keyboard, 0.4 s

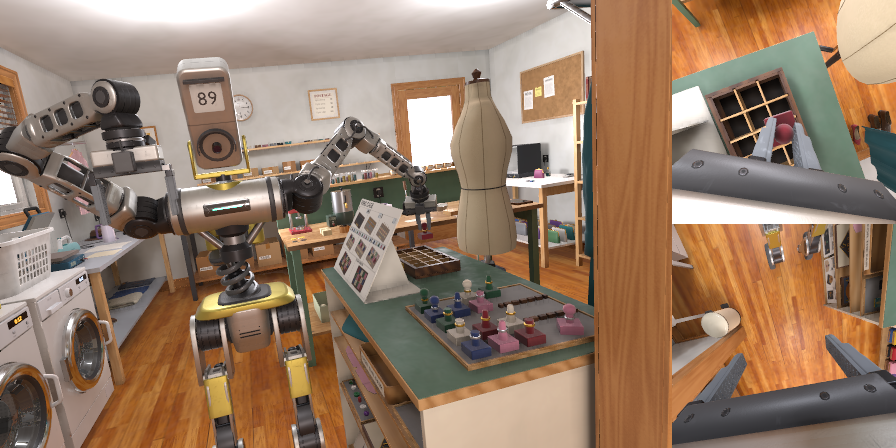R -376 62 726, 0 100 0, 97 0 23, 110. L 300 305 1460, 12 94 32, 94 0 -35, 23. Base. Camera 447, -2 17 98, 99 12 0

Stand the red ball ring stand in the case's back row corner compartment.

L> a5 f34 w66 q3 x23
